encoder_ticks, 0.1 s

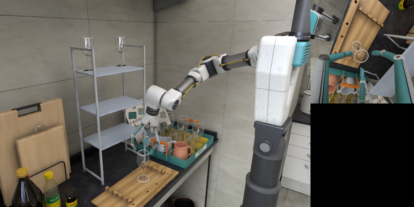R joints 75 15 -107 103 55 -74 97, 535 81 192, 25 2 -97, 97 1 25, 72, tips 0 -43 200, 37 21 199, -37 21 200. Torso joints 547. Base. Camera -143 823 746, 60 -74 -31, -77 -63 1
2900,2214,829,3220,2672,1203,3153,72,0,-43,200,37,21,199,-37,21,200,547,0,0,2048

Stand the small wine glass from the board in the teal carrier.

2908,2188,885,3117,2851,1188,3049,73,0,-43,200,38,22,199,-37,22,200,547,0,0,2048
